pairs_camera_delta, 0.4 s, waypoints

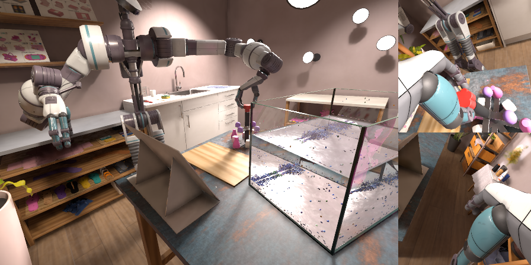R -509 20 692, 7 94 34, 47 27 -84, 119, tips 21 -14 152, 30 130 154, 6 130 155. L 284 -162 1053, 6 94 33, 96 4 -29, 38, tips 21 -29 153, 31 -87 154, 6 -88 154. Camera 470, -7 -94 -34

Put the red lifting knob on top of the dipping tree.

R: position x=+1 y=-1 z=-1 rotation rx=-0.1 ry=+0.0 rz=-0.1 thumb thumb_x=+0 thumb_y=+0 thumb_z=+0 index index_x=+0 index_y=+0 index_z=+0 middle middle_x=+0 middle_y=+0 middle_z=+0 | L: position x=+4 y=+1 z=-1 rotation rx=+3.2 ry=+36.2 rz=+12.4 grip=+2 thumb thumb_x=+1 thumb_y=+1 thumb_z=+0 index index_x=+1 index_y=+0 index_z=+0 middle middle_x=+0 middle_y=-1 middle_z=+0
